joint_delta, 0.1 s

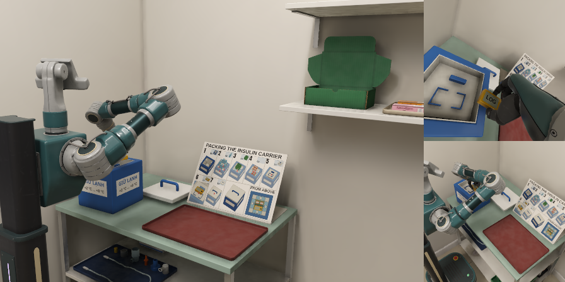R joints 119 11 -97 117 83 -95 117, 418 88 248, 0 -2 -100, 97 -23 0, 18, tips 15 24 124, 15 69 125, 6 45 63, -10 43 56, -22 42 50. Torso joints 625. Base. Camera -716 -1089 677, 83 52 -22, 54 -84 2

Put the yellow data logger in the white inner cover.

R483450515457472533441485t501512497i501489497m500499500r500499500l501499501 B500500500
